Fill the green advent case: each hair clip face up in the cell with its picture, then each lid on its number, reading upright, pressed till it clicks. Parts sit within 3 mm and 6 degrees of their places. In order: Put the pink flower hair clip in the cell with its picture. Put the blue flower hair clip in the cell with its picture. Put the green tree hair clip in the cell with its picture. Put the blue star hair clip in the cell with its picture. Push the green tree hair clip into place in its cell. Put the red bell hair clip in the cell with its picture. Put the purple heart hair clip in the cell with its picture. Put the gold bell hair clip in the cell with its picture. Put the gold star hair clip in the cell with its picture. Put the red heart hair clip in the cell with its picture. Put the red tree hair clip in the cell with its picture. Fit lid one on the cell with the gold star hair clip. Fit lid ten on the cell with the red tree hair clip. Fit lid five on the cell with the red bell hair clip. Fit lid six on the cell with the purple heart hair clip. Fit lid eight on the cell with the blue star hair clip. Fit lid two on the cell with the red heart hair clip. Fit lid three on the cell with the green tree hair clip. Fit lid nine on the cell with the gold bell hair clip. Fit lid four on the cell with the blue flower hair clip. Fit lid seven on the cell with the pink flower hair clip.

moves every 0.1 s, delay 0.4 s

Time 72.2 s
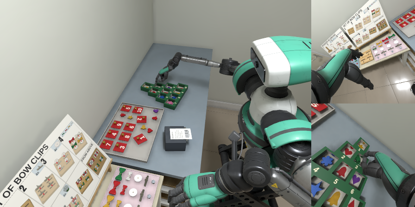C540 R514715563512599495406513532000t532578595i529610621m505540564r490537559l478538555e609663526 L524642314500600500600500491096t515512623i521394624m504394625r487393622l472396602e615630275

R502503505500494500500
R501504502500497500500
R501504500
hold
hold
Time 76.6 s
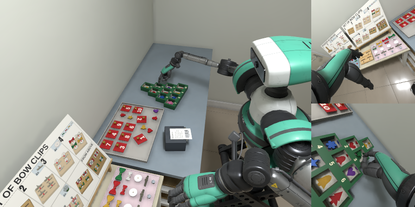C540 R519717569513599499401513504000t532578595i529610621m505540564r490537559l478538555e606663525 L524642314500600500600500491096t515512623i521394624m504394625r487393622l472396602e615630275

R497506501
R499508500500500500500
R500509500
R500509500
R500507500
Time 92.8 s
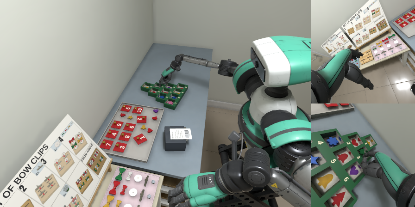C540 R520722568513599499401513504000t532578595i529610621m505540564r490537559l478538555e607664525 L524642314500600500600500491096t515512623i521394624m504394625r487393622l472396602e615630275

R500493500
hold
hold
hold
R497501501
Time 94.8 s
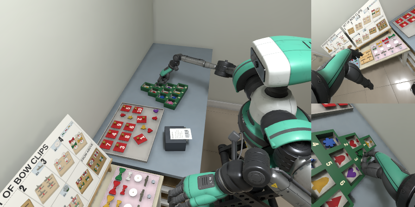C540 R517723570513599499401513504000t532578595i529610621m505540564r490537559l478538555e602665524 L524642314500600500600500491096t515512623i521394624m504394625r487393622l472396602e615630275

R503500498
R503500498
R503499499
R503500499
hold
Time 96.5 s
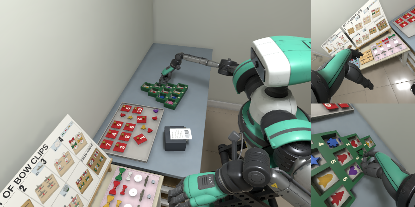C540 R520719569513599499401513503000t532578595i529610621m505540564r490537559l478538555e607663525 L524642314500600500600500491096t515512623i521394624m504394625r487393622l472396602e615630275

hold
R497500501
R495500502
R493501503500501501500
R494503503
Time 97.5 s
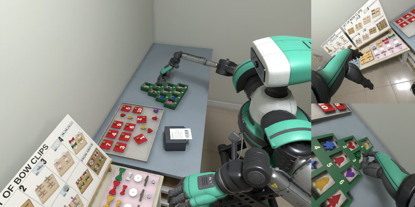C540 R517718570513599498401513504000t532578595i529610621m505540564r490537559l478538555e604663525 L524642314500600500600500491096t515512623i521394624m504394625r487393622l472396602e615630275

R500504500
R501501499
R502500499
R503500499
R503499499
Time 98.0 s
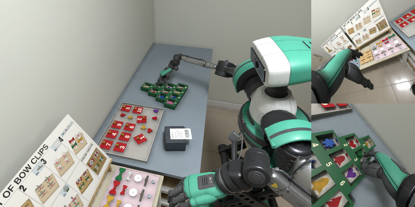C540 R517722570513599499401513504000t532578595i529610621m505540564r490537559l478538555e602665524 L524642314500600500600500491096t515512623i521394624m504394625r487393622l472396602e615630275

R504499498
R504499498
R503500498
R503500499
R503500499
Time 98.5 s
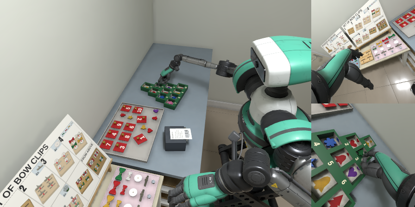C540 R518722569512599499401512504000t532578595i529610621m505540564r490537559l478538555e604665524 L524642314500600500600500491096t515512623i521394624m504394625r487393622l472396602e615630275

R503499498
hold
hold
R500500501
R499500501
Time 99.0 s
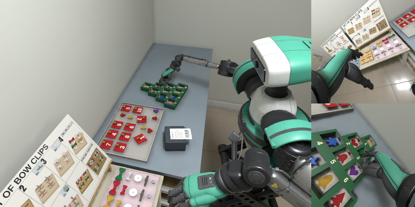C540 R520722568513599499401513504000t532578595i529610621m505540564r490537559l478538555e607664525 L524642314500600500600500491096t515512623i521394624m504394625r487393622l472396602e615630275

R499497500
R500494500
R500491500
R500490500
R500490500
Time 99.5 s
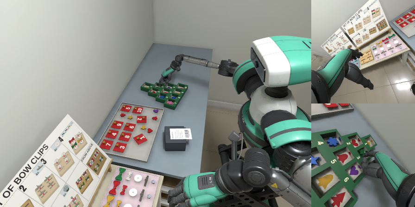C540 R520722568513599499401513504000t532578595i529610621m505540564r490537559l478538555e607664525 L524642314500600500600500491096t515512623i521394624m504394625r487393622l472396602e615630275

R500491500
hold
hold
hold
R498500502
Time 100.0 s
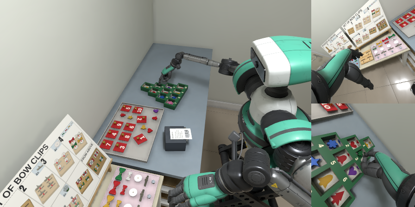C540 R520718568513599499401513504000t532578595i529610621m505540564r490537559l478538555e608663525 L524642314500600500600500491096t515512623i521394624m504394625r487393622l472396602e615630275

R495500503
R493501503500500499500
R493503503
R496506502
R499508501
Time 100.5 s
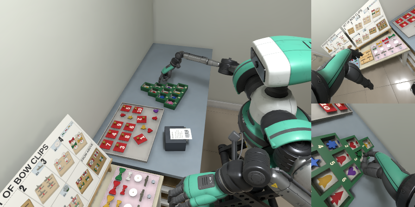C540 R519717569513599499401513504000t532578595i529610621m505540564r490537559l478538555e606662525 L524642314500600500600500491096t515512623i521394624m504394625r487393622l472396602e615630275

R500509500
R500508500
R500507500
R501505500
R501502499
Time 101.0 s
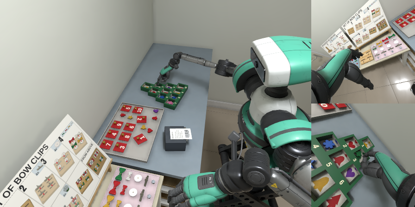C540 R517720570514599498401514504000t532578595i529610621m505540564r490537559l478538555e602664524 L524642314500600500600500491096t515512623i521394624m504394625r487393622l472396602e615630275

R502500499
R503499499
R503499499
R503499499
R503500499
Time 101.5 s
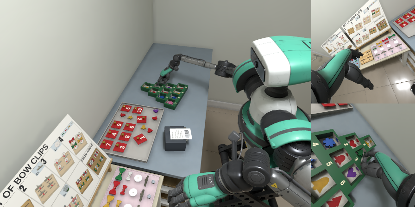C540 R517723570513599499401513504000t532578595i529610621m505540564r490537559l478538555e602665524 L524642314500600500600500491096t515512623i521394624m504394625r487393622l472396602e615630275

R502500498
R502500498
R503499499
R503499499
R503500498e505495502
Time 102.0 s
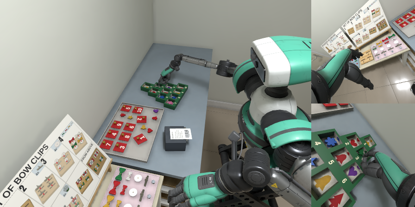C540 R519722569513599499401513504000t532578595i529610621m505540564r490537559l478538555e604665524 L524642314500600500600500491096t515512623i521394624m504394625r487393622l472396602e615630275

R503500499
hold
hold
hold
R499499500
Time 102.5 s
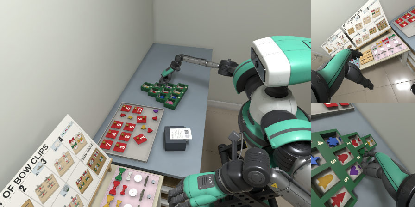C540 R520722568513599499401513504000t532578595i529610621m505540564r490537559l478538555e607664525 L524642314500600500600500491096t515512623i521394624m504394625r487393622l472396602e615630275

R499497500
R499494500
R500491500
R500490500
R501490500
R500491500
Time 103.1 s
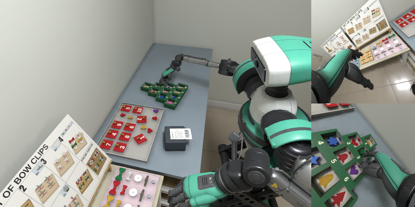C540 R520722568513599498401513504000t532578595i529610621m505540564r490537559l478538555e607663525 L524642314500600500600500491096t515512623i521394624m504394625r487393622l472396602e615629275

R500494500
hold
hold
hold
R497500501
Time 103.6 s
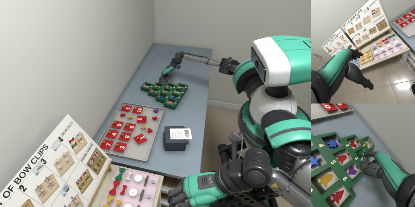C540 R520718568513599499401514504000t532578595i529610621m505540564r490537559l478538555e608661526 L524642314500600500600500491096t515512623i521394624m504394625r487393622l472396602e615629275

R494500503500499500500
R492502503
R493503503
R495506502
R498508501
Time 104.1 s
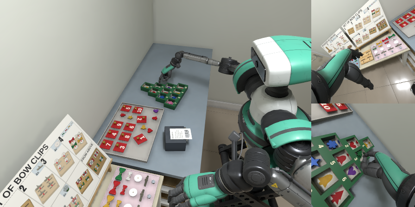C540 R519717569513599499401513504000t532578595i529610621m505540564r490537559l478538555e607661526 L524642314500600500600500491096t515512623i521394624m504394625r487393622l472396602e615629275

R500509500
R501509500
R501507500
R500504500
R501502499
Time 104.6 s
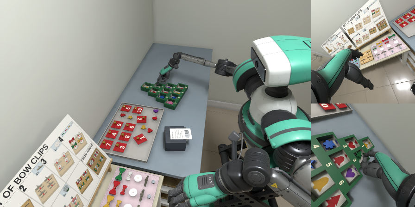C540 R517720570513599499401514503000t532578595i529610621m505540564r490537559l478538555e602663524 L524642314500600500600500491096t515512623i521394624m504394625r487393622l472396602e615629275

R502500499
R503499499
R503499499
R503500498
R503500498
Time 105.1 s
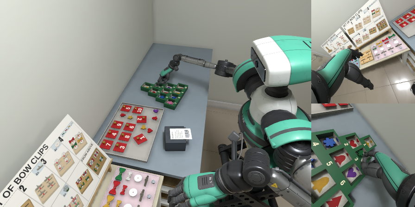C540 R517723570514599499401514503000t532578595i529610621m505540564r490537559l478538555e602664524 L524642314500600500600500491096t515512623i521394624m504394625r487393622l472396602e615629275

R503500499
R503499499
R503499498
R503500498
R503500499
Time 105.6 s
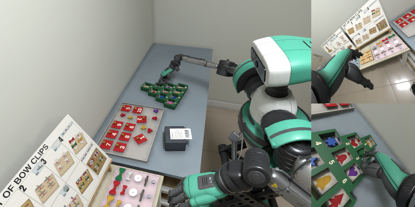C540 R519723569513599499401513504000t532578595i529610621m505540564r490537559l478538555e604664524 L524642314500600500600500491096t515512623i521394624m504394625r487393622l472396602e615629275

R503499499
hold
hold
R499500500
hold
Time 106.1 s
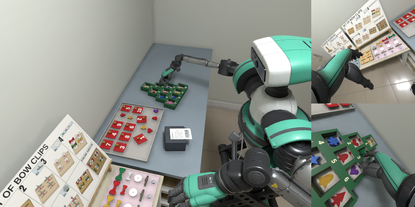C540 R520722568513599499401513503000t532578595i529610621m505540564r490537559l478538555e607663525 L524642314500600500600500491096t515512623i521394624m504394625r487393622l472396602e615629275

R499497501
R500494501
R500491500
R500491499
R500490500
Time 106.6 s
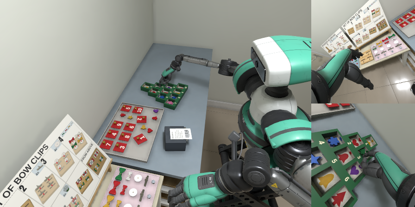C540 R520722568513599499401514503000t532578595i529610621m505540564r490537559l478538555e607663525 L524642314500600500600500491096t515512623i521394624m504394625r487393622l472396602e615629275

R500490500
hold
R500498500
hold
hold
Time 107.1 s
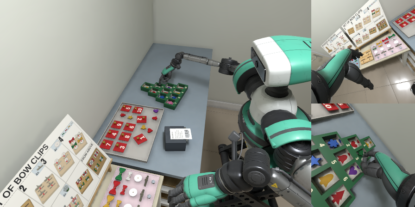C540 R520718568514599499401514503000t532578595i529610621m505540564r490537559l478538555e608662526 L524642314500600500600500491096t515512623i521394624m504394625r487393622l472396602e615629275

R496500502500500501500
R492500504
R490502505
R490504505
R494508503
R498511501
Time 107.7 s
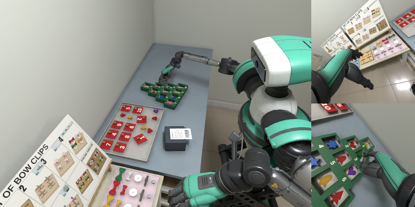C540 R519717569513599499401513504000t532578595i529610621m505540564r490537559l478538555e607661526 L524642314500600500600500491096t515512623i521394624m504394625r487393622l472396602e615629275

R500512500
R501512500
R500509500
R500506499
R501502499
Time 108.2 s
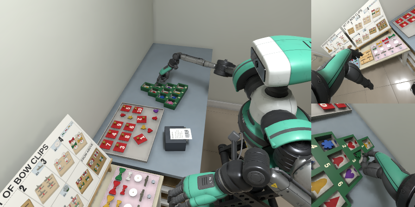C540 R516721570513599499401513504000t532578595i529610621m505540564r490537559l478538555e601664524 L524642314500600500600500491096t515512623i521394624m504394625r487393622l472396602e615629275

R503501499
R503499499
R504499499
R504499499
R503500498
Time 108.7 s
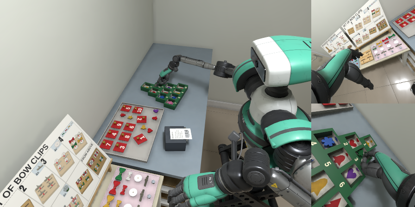C540 R516724570513599499401513504000t532578595i529610621m505540564r490537559l478538555e600665523 L524642314500600500600500491096t515512623i521394624m504394625r487393622l472396602e615629275

R503500498
R503500499
hold
hold
hold
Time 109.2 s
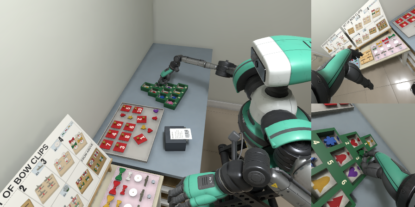C540 R518724569513599499401513504000t532578595i529609621m505540564r490537559l478538555e603665524 L524642314500600500600500491096t515512623i521394624m504394625r487393622l472396602e615629275

R499499500
R499497500
R500493500
R500487500i500500501
R500484500
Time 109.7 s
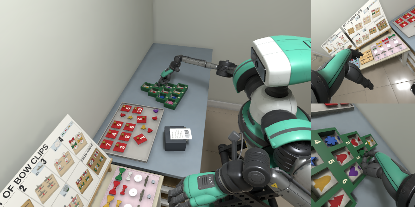C540 R518724569513599499401513504000t532578595i529609621m505540564r490537559l478538555e604665524 L524642314500600500600500491096t515512623i521394624m504394625r487393622l472396602e615629275

R500486500i500501500
R500489500i500500499
R500494500
hold
hold
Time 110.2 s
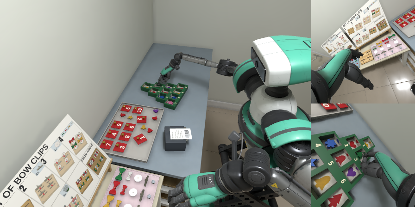C540 R518719569513599499401513503000t532578595i529610622m505540564r490537559l478538555e605663525 L524642314500600500600500491096t515512623i521394624m504394625r487393622l472396602e615629275

R504500500
R508500499
R510501499
R510503499e512495503
R506507499e506497502
R502511499
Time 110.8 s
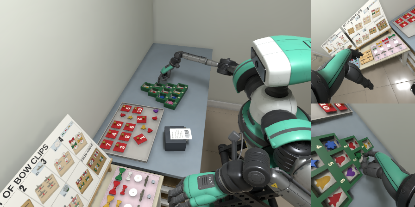C540 R518717569513599499401513503000t532578595i529610621m505540564r490537559l478538555e606662525 L524642314500600500600500491096t515512623i521394624m504394625r487393622l472396602e615629275

R500512500
R500512500500500499500
R500509500
R500506500
R500503499
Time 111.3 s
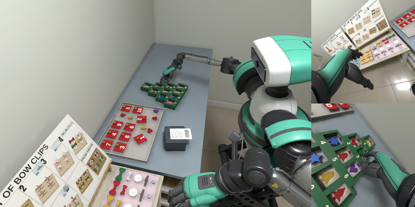C540 R522720569513599499401513503000t532578595i529610621m505540564r490537559l478538555e610661526 L524642314500600500600500491096t515512623i521394624m504394625r487393622l472396602e616629275

R499501499
R498500498
R497500498
hold
R498499499
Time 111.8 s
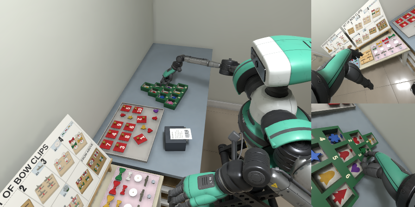C540 R522724569513599499401513504000t532578595i529610621m505540564r490537559l478538555e609663525 L524642314500600500600500491096t515512623i521394624m504394625r487393622l472396602e615629275

hold
hold
hold
hold
R501497500
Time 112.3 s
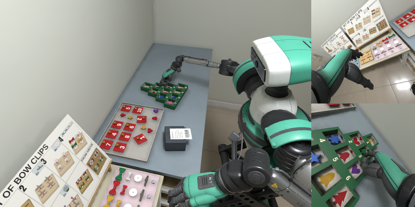C540 R521724568513599499401513504000t532578595i529610621m505540564r490537559l478538555e608663525 L524642314500600500600500491096t515512623i521394624m504394625r487393622l472396602e615629275

R501493500
R500488501
R500484500
R500485500
R500489500
R500494500
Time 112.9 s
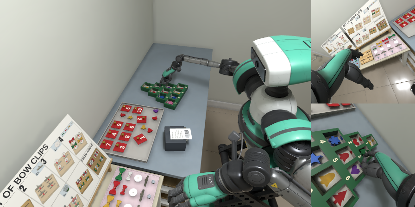C540 R521723568513599499401513504000t532578595i529610621m505540564r490537559l478538555e608663525 L524642314500600500600500491096t515512623i521394624m504394625r487393622l472396602e615629275

hold
hold
R497500503
R494500505
R492502506
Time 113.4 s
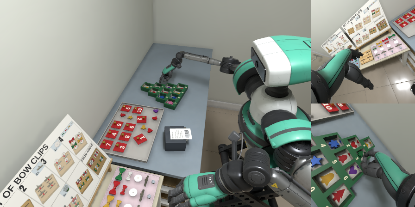C540 R521717568513599499401513504000t532578595i529610621m505540564r490537559l478538555e609660526 L524642314500600500600500491096t515512623i521394624m504394625r487393622l472396602e615629275

R493505505
R496508503
R499510501
R500512500
R500512500
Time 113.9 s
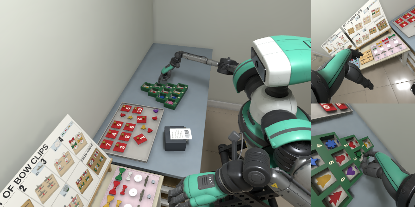C540 R519718570513599499401513503000t532578595i529610621m505540564r490537559l478538555e605661525 L524642314500600500600500491096t515512623i521394624m504394625r487393622l472396602e615629275

R500509500
R500506500
R502503499
R503501499
R503499499
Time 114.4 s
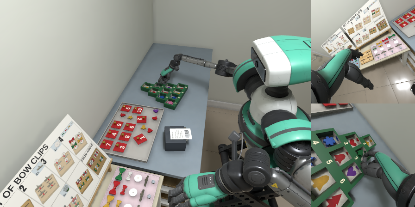C540 R518723570513599499401513504000t532578595i529610621m505540564r490537559l478538555e602664524 L524642314500600500600500491096t515512623i521394624m504394625r487393622l472396602e616629275

R502499499
R503499499
R503499499
R503499498
R503500498
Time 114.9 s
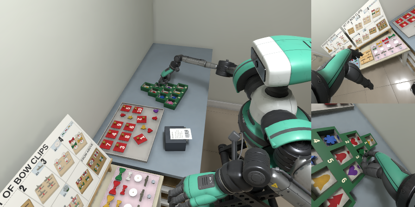C540 R519724570513599499401513504000t532578595i529610621m505540564r490537559l478538555e603664524 L524642314500600500600500491096t515512623i521394624m504394625r487393622l472396602e615629275

R502500499
R502500499
hold
hold
hold
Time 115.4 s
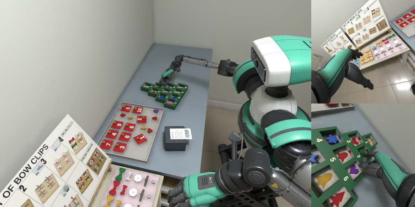C540 R520724569513599499401513504000t532578595i529610621m505540564r490537559l478538555e606664524 L524642314500600500600500491096t515512623i521394624m504394625r487393622l472396602e615629275

hold
R500497501
R500493501
R500488500
R500485500
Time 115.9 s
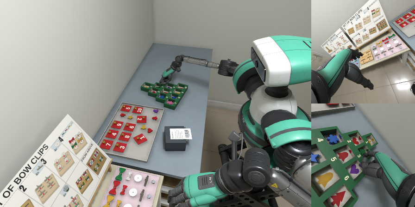C540 R521724569513599499401513504000t532578595i529610621m505540564r490537559l478538555e607664525 L524642314500600500600500491096t515512623i521394624m504394625r487393622l472396602e615629275

R499485500
R500488500
R500494500
hold
hold
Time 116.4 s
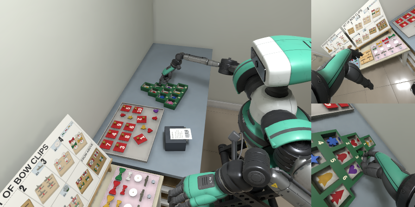C540 R520719569513599499401513503000t532578595i529610621m505540564r490537559l478538555e607662525 L524642314500600500600500491096t515512623i521394624m504394625r487393622l472396602e615629275

R496500497
R491500495
R489500494
R489499495500500501500
R490499495
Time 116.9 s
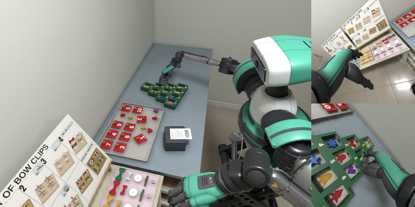C540 R520717569513599499401513504000t532578595i529610621m505540564r490537559l478538555e607661526 L524642314500600500600500491096t515512623i521394624m504394625r487393622l472396602e615629275

R490500495
R490502495
R490504495
R493508496
R497511498
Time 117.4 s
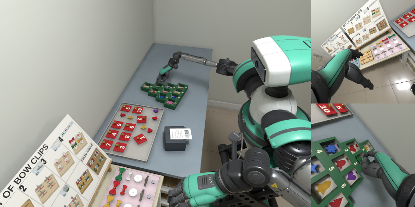C540 R515717566513599499401513503000t532578595i529610621m505540564r490537559l478538555e604662525 L524642314500600500600500491096t515512623i521394624m504394625r487393622l472396602e615629275

R500511500
R501511500
R501509500i500499501
R500506500
R500503501
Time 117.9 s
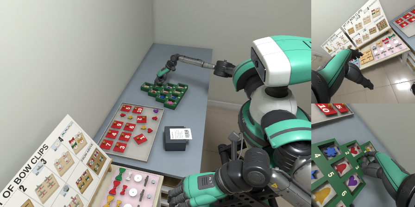C540 R511721565513599499401513503000t532578595i529610621m505540564r490537559l478538555e600665523 L524642314500600500600500491096t515512623i521394624m504394625r487393622l472396602e615629275

R501501502i500501500
R501500502
R501499502
hold
R501500501
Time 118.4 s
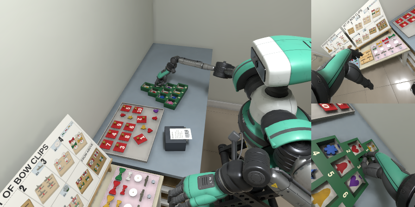C540 R511724565512599499401513503000t532578595i529609622m505540564r490537559l478538555e599666522 L524642314500600500600500491096t515512623i521394624m504394625r487393622l472396602e615629275

R500500500
R500499499
R500497499
R500493500
R500488500
